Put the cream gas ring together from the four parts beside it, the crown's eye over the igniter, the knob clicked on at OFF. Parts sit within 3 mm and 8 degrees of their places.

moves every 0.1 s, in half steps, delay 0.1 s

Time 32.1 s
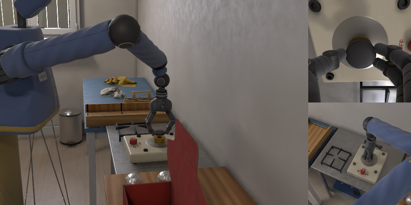C517 R510662661500600500401500485049t500465676i515535678m485536678e471529570

R500508502500500502500
R500512502
R500512502
R498512502
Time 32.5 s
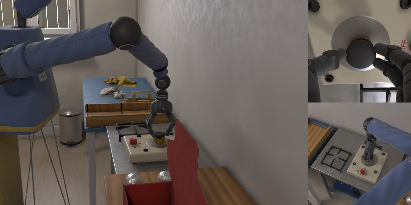C517 R511665661499600500401499485049t500465676i515535678m485536678e472531571

R498510502
R498506502
R498500502
hold
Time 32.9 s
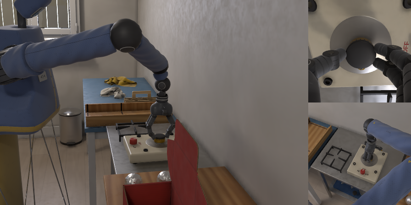C517 R511667661499600500401499485049t500465676i515535678m485536678e473533571

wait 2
Rt500507499i500494499m500494499
Rt500499500i500499500m500499500
R498496502t500499500i500502500m500502500
R498494502t500498500i500503500m500503500
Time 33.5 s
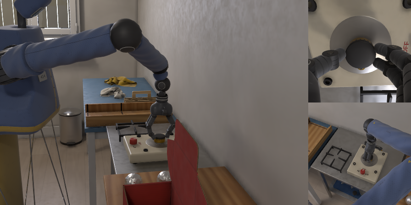C517 R511667661499600500401499485052t500462677i515536678m485538678e473532571

R498482502t500497500i500504500m500504500
R496470506t500492500i500508500m500508500
R488462520500502500500t500484500i500515500m500514500
R477462542500508500500i500513500m500512500
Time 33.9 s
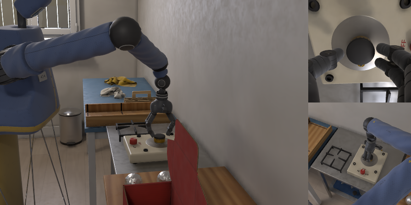C517 R510662662499600500401499486067t500455677i515544678m485545678e472530571

R463470567500520498500t500491500e507488540
R451482589500532496500e513498556
R444492599498546494500m500501500e519510568
R444500601498558492500e523520576
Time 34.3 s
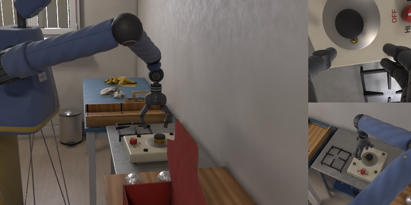C517 R501658679502600500400502508084t500446677i515552678m485552678e474529582

R442504601498562492500e523522586
R442508601498564492500e521520598
R442510601498564494500e506488620
R446510599496564494500e502490628
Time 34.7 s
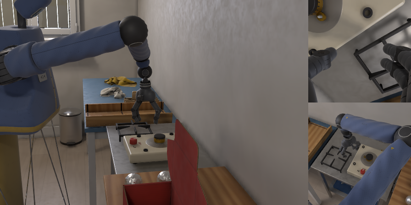C517 R490660699506600496414507551084t500446677i515552678m485552678e477530604

R444512599494564494500e494490636
R444518599494564494500e490498638
R447520595494562494500e488510632
R451520591494560496500e490530618
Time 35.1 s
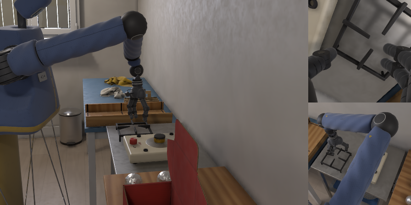C517 R479663719507599488446514583084t500446677i515552678m485552678e475529632

R457522579496552498500e480514608
R465522563496544498500e479508592
R475516544498530498500e485510562
R484514528498520498500e495520534
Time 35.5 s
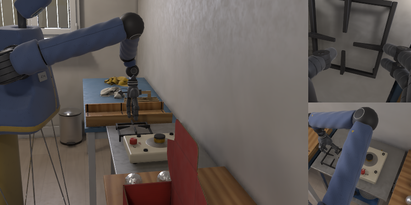C517 R471668733504598483476518595084t500446677i515552678m485552678e472531652

R492508512
R496502502500504500500
hold
hold
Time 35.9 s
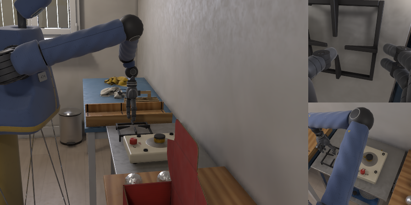C517 R471669734503598482480518596084t500446677i515552678m485552678e471533654

hold
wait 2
R500498498
hold
hold
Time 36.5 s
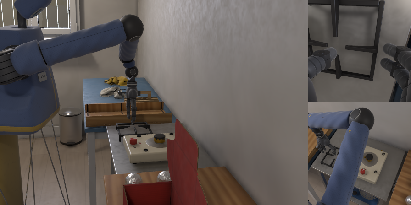C517 R471669734503598482480518596084t500446677i515552678m485552678e471533653

hold
R496506498t500501500i500499500m500499500
R496514498
R496522500500498500500
R496526500
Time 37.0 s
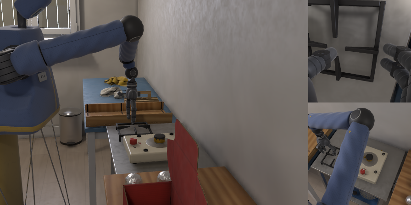C517 R470672734504598482480518596083t500447677i515552678m485552678e472535654

R496526500
R496524500
R498518500
R498510500
